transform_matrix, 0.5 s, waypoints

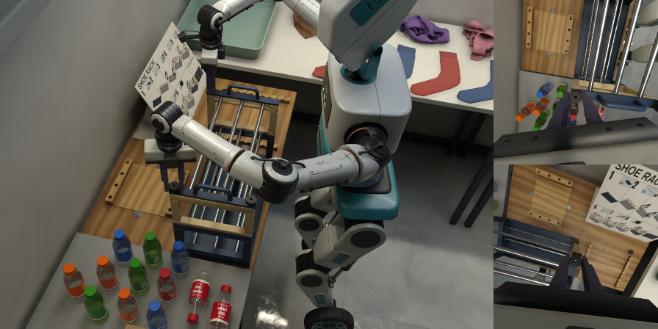R 497 -155 1063, 0 0 -100, -1 -100 0, 28. L 562 271 1062, 0 0 -100, -99 -14 0, 29. Base. Camera 373 1164 2174, 0 -66 -75, -100 -4 4
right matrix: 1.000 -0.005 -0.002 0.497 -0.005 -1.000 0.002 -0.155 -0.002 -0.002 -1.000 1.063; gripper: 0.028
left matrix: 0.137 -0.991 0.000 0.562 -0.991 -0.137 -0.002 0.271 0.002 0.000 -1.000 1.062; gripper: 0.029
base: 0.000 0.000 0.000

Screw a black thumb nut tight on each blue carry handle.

right matrix: 0.499 -0.867 -0.007 0.497 -0.867 -0.499 0.001 -0.155 -0.005 0.006 -1.000 1.062; gripper: 0.000
left matrix: -0.794 -0.607 0.001 0.562 -0.607 0.794 -0.003 0.271 0.001 -0.003 -1.000 1.062; gripper: 0.000
